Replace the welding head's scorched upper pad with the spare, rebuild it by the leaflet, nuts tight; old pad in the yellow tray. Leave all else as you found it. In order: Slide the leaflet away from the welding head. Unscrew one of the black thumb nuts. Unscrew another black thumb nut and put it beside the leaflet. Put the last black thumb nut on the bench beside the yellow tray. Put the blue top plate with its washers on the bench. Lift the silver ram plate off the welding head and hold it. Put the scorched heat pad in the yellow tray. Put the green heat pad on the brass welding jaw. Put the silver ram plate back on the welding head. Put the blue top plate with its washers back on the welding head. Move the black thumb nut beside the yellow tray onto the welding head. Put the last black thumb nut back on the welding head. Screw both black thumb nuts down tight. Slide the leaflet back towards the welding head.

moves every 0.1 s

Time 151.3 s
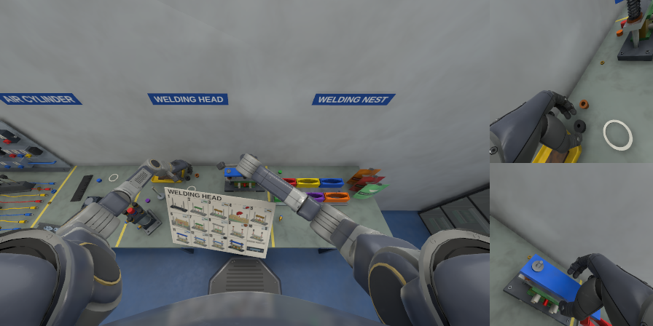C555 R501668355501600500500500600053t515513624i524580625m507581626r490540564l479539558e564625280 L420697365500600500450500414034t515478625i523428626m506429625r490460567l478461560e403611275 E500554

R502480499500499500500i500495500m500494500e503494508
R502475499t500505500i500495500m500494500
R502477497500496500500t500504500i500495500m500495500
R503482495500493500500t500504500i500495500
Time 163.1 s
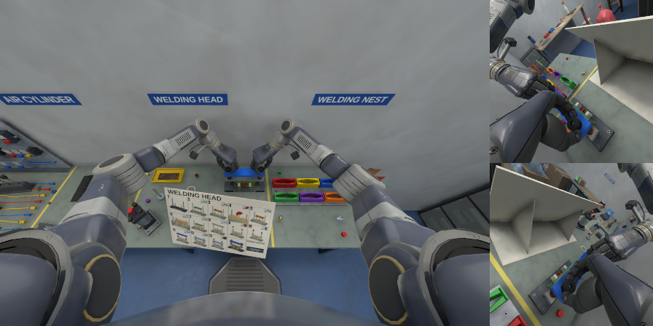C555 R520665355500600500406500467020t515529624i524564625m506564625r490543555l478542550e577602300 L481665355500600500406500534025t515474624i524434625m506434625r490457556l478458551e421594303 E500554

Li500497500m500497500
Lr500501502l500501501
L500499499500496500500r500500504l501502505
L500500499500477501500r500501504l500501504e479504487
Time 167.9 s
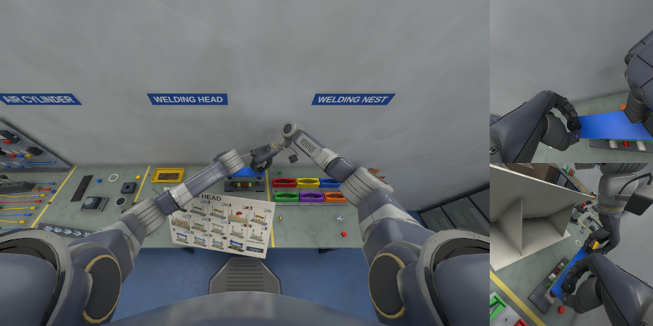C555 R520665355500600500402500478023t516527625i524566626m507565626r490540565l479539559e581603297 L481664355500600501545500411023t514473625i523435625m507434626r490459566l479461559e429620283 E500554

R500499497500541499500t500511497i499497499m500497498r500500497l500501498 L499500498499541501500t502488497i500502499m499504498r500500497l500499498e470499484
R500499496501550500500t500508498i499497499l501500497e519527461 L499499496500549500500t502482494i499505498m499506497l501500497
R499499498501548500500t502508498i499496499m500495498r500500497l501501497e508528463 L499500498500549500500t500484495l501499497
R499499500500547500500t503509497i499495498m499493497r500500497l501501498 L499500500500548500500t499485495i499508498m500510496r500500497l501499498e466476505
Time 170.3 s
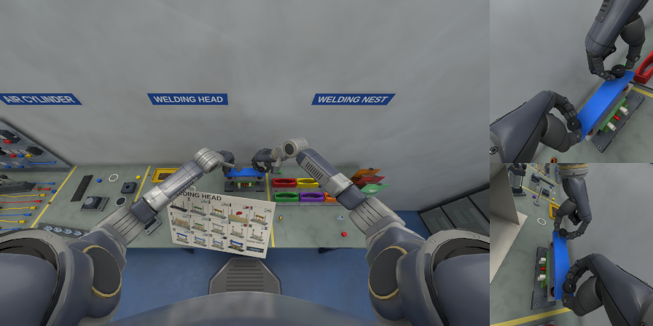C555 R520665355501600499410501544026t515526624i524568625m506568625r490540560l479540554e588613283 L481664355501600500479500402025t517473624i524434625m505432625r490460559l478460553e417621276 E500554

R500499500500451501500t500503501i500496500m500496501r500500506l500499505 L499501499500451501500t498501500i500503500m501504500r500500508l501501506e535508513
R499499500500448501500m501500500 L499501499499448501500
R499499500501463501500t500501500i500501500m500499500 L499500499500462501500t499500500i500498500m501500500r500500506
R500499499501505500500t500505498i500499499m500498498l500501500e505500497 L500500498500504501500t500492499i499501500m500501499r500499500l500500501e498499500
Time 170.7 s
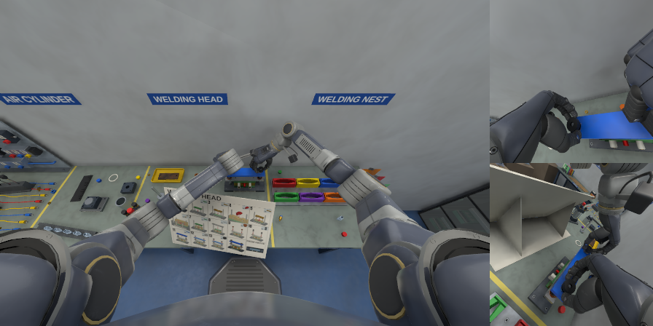C555 R520665355500600500402500481024t515527625i524566626m506567626r490540565l479539559e580604298 L481664355501600500542500409024t515474624i524436625m506434625r490460565l479461559e431623281 E500554

R501499497500540499500t501512497i499496499m500494498r500500497l501501498 L499500497500539501500t501486497i499504499m499504498r500500497l500500498e472499485
R500498496500550500500t501516495i499492498m500492497 L499499496500550501500t501483495i499506498m499506497l501500497
R499499497501549500500t503513496l501500497 L498499498500549501500t499485496r500500497
R498499498501546500500t504514496i499490498m500490497r500500497 L498499500500547500500i499507498m500509497r500500497l501499497e467482503
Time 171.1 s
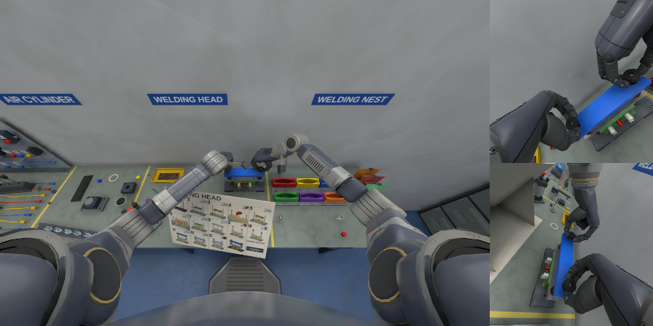C555 R520665355501600500409501542020t513531623i524567625m506566625r490540563l479540557e589612284 L481665355500600500483500402019t517469623i523436624m506434624r490460563l479461557e419622275 E500554

R498499499501544501500l500500498 L498499500500546500500r500500497
R498499499500543501500r500500497l500500498 L498500500500544500500t498486496r500500497l500500498
R499498499500542500500m499492497r500500497l500500498 L498500500500542500500i500505499r500500497l500500498
R499498499501542499500 L497499500500542500500
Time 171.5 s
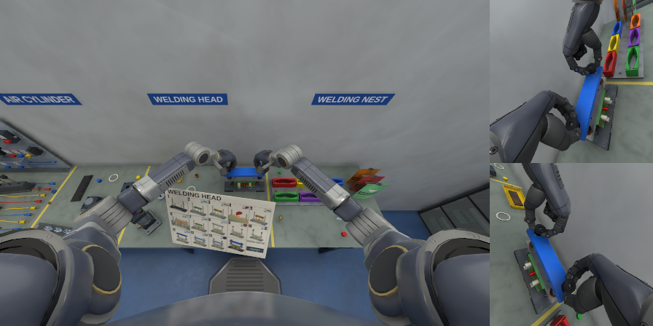C555 R520665355500600499446501584020t514530624i524565626m507565625r491540560l479540555e585621275 L481665355499600500431499427019t517470624i523438624m506435624r490460560l479460554e408611282 E500554

R499499499501543499500r499501497l500501498 L498499501500543499500
R499499499501543500500e472508505 L498500501500544499500r500499498l500499499
R499498500500545500500t502509497i499495498m500495498r500500499l500500499 L499500501500546500500t498491497i499503499m500505498r500499499
R500499500500550499500t500502500i500499500m500499500r501499501l500499501 L500500501500550500500t500499500i500501500m500501500r500500501l500500501
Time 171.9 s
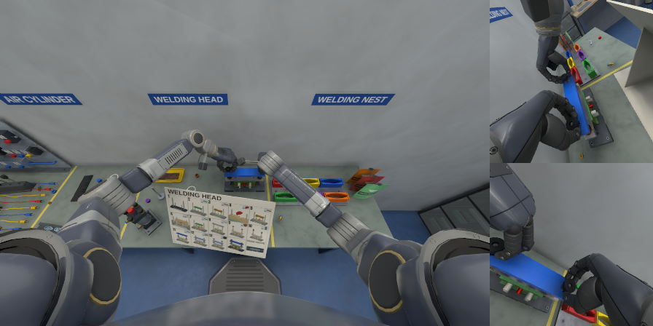C555 R520665355499600499517501599020t514530624i524565626m506565625r490541557l478540552e573625275 L481665355499600500400499493019t517470624i524438625m506435625r490459557l479460552e413604293 E500554

R499498500501546499500t500499500i500501500m500501500 L500499501500546499500t500501500i500499500m500499500r500501501l500501501
R499498499501526499500t500498500i500503500m500503500r500500501 L501498501500526499500t500502500i500497500m500497500
Rt501498500i500503500m500503500 L501498500500508499500
L501498499
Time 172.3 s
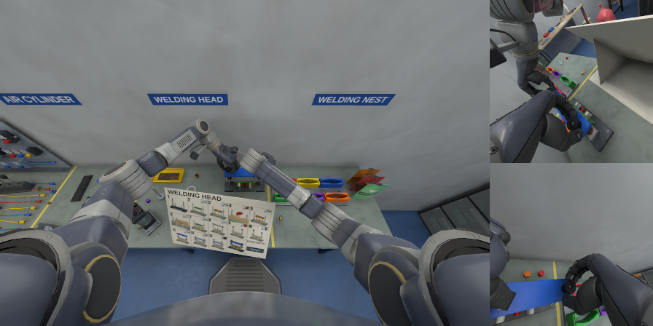C555 R520665355499600500556500583025t513527624i524567625m506567625r491540558l478539553e564624281 L481665355500600500406500534024t519473624i524435625m506433625r491460558l478460553e423599301 E500554

Rm500501500 Lt499500500m500501500
Lt499500500m500501500
Rt501500500r500500502l501500502
Rt501499500i499500500l501500504 L501499499
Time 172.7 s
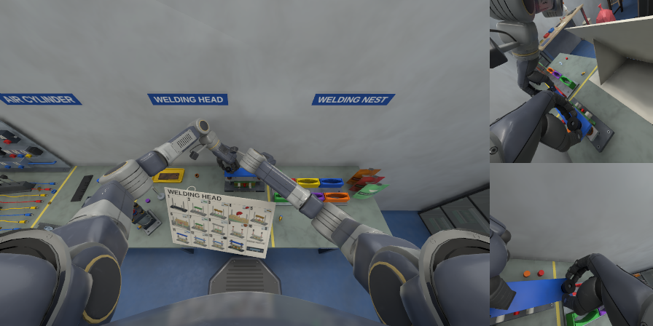C555 R520665355500600500556500583027t514526624i525569626m506568625r491540559l478539554e564624281 L481665355500600500406500534025t517474624i524434625m506433625r491460558l478460553e423599301 E500554

Rr499501504
Rr499500504l500500504
Rr500500504l500500502
Rr500500502l500500502 Lt499499499
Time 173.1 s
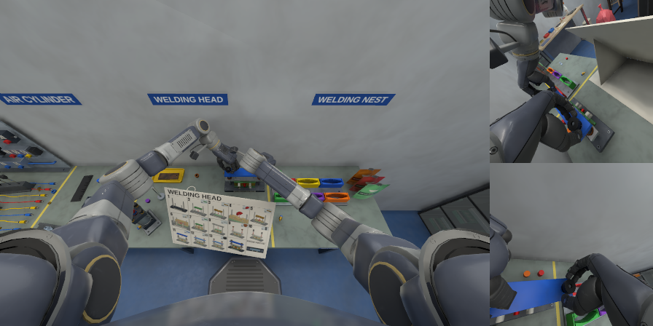C555 R520665355500600500556500583028t515525624i524569626m506568625r490540564l479539559e564624281 L481665355500600500406500534025t517474624i524434625m506433625r491460558l478460553e423599301 E500554

R501499499500499500500r500500502 L501499499500499500500t499498499
R501500500500481500500e515501494 L500500499500481501500e484505489
R501500499499459500500 L500500498500459501500t500498500
R501499498500450500500 L500499497501451500500
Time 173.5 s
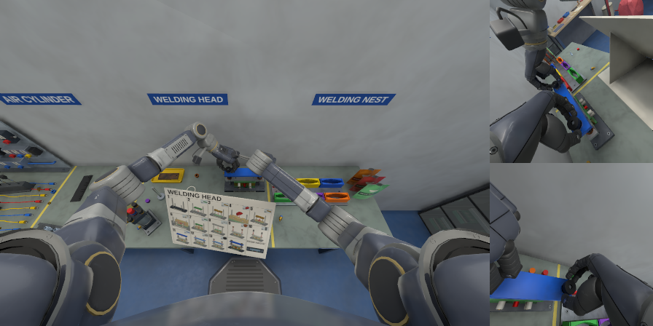C555 R520665355500600499529501596029t515525624i524569626m506568625r490540566l479539560e571625276 L481665355499600499400499505025t516473624i524434625m506433625r491460558l478460553e415602295 E500554

R500498498501451501500e530498484 L501498497501451499500i500501500
R500499498501453501500 L502499498500453499500e489520471
R501499500500456500500 L502499500500456500500t501500500
R501500501500457500500 L501499501500457500500
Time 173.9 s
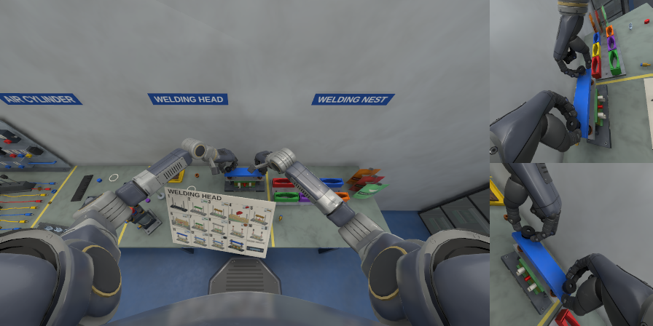C555 R520665355501600500459500591029t515525624i524569626m506568625r490540566l479539560e583622274 L481665355499600500421499438024t517473624i524435625m506432625r491460558l478460553e409610283 E500554

R501500500500456501500 L500500500500456500500
R501500499500455501500 L500500499500455500500
R501499499500455500500 L500499499501454500500
R501498500500453500500 L500500499500452501500
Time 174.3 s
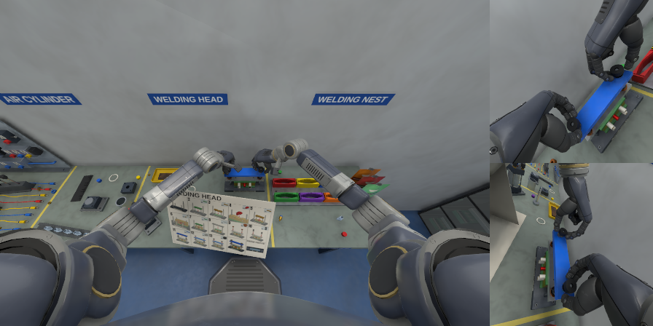C555 R520665355501600500415501553029t515525624i524569626m506568625r490540566l479539560e590612283 L481664355501600500469500405025t517473624i524435625m506433625r491460558l478460553e418621275 E500554

R500498500499451501500t500505500i500494500m501495500 L499501499499451501500t498501501i500502501m501504501r499500508l501500507e535508512
R499499500499449501500 L499501499500448501500
R498498500500460501500m501500500 L499501499500459501500t498498500i500499500m500501500r500499506l500500505
R500498499501500500500i500498499m500499499 L500500498500500501500t500490498i499502499m499502498r500499499l500500499e501499503
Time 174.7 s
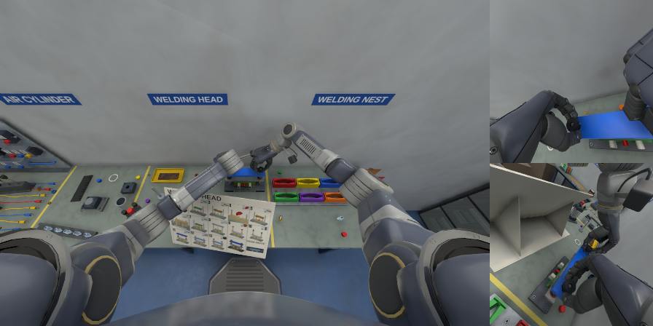C555 R520665355500600499402500478023t515528625i524565626m507566626r490540566l479539560e580603298 L481665355501600501545500411024t516474625i524436626m507434626r490460566l479461560e432623280 E500554

R501499497501537499500t501509497i499496498m499497498r500501498l500500498e525516473 L499500497499537501500t501485496i499504498m499504497r500500497e474500486
R500499496501549500500t501510497i499494498m499495498r500500497l501500497e523525462 L498499496500549501500t501485495i499505498m500505497r500500497l501500497
R499499498500549501500e510528463 L498499498500549501500t499486496m500506498r500500497l501499497
R499499499500548500500t503509498i499493498m500494498r500500497l501501497 L498499500500548501500t498489496i499505498m500507497r500500497
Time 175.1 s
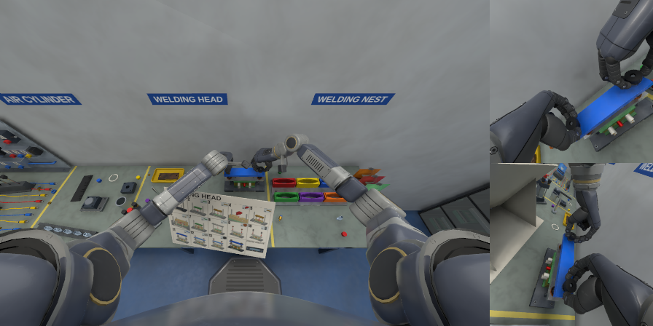C555 R520665355500600499408500540021t513530624i524566625m506566625r490540563l479539557e588612284 L481665355500600500484500401019t518469624i523437624m506433625r490460562l479460556e420622275 E500554

R499499499500546500500t503510497i499492498m500493497r500500497 L498499500500548500500t498487496i499507498m500510497r500500497l500500498e468475512
R499498499501545500500t503512496m500492497l500500498 L498499500500546500500i499506499m500509497r500500497l500500498
R499498500501544500500t503514496i498492497r500500497l500500498 L498499500500544500500t497486496m500508498l500500498
R499498500501543500500t503515496i498491498m500492498l500500498 L498499500500543499500r500499497l500499498
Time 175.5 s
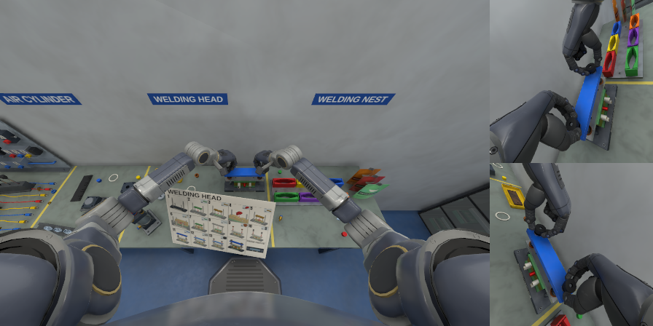C555 R520665355500600499454500589020t514530624i524565625m506565625r490540560l479540554e584622274 L481665355499600500425499434019t518470624i523438624m506435624r490460559l479460553e409611281 E500554

R499498500501543499500r500501497l500501498 L498499501500543499500
R500498500500544499500 L499499502500544500500
R500498500500546499500t501509498i499495499m500496499r500500499l500500499 L499499502500547500500t498492498i500503499m500504498
R500499500500551499500t500501500i500500499m500500499r500499501l500499501e470494526 L500499502500551499500t500499500i500501500m500501500r500500501
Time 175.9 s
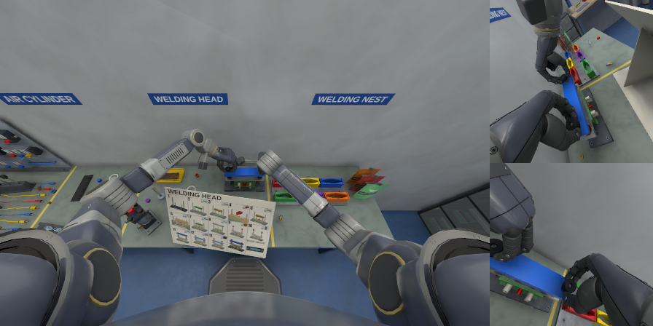C555 R520665356499600499519501598021t515529624i524565626m506565625r490541557l478541552e571626275 L481665355499600500400499495019t517471624i523438625m506435625r490459557l478459552e414604293 E500554

R500498500501533499500t500499500i500501500m500501500 L501499502500533499500t500501500i500499500m500499500
R500498500501490499500t500498500i500503500m500503500 L501499501501491500500t499502500i500497500m500497500
R501499499500459500500m500502500 L500499500501460500500e472513473
R501499497500452500500e529501481 L501498498500453499500m500499500e474517468
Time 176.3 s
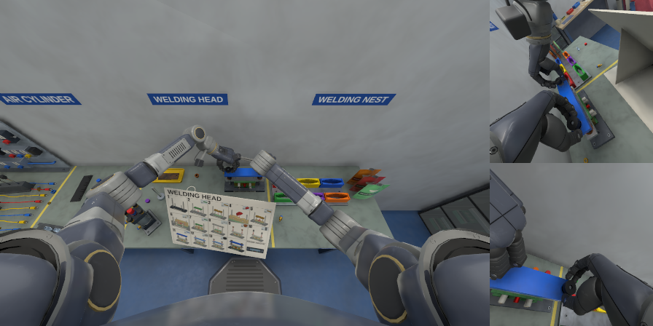C555 R520665355500600499518501598027t514526624i524568626m506567625r490540559l478540553e572626274 L481665355499600500400499493025t518473624i524434625m506432625r490459558l479459552e413604292 E500554

R500499497501453500500t500501499 L501498497500454499500e487522468
R500500499500455500500 L501499499500455500500i499501500
R501500500500456500500r500500503l500500502 L501499500500457500500
R501500500500456501500 L501499500500457500500
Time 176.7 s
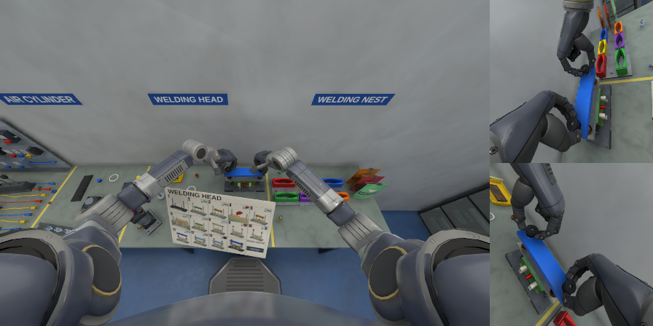C555 R520665355501600500452501588027t515526624i524568626m506568625r490540559l478540554e583622274 L481665355500600500427500432025t517473624i523435625m506433625r490459558l479459552e410613281 E500554

R501500499500455501500t500499501r500500503 L501500499500456500500
R501499499500454500500l501500501 L500499500501454500500
R500499499500453500500r500500502l501500502 L500499499500453501500
R500499499500452501500t501501500i500497500m500498500r500500504l501499504 L499500499500452501500t498501500i501499500r500501504l500501505
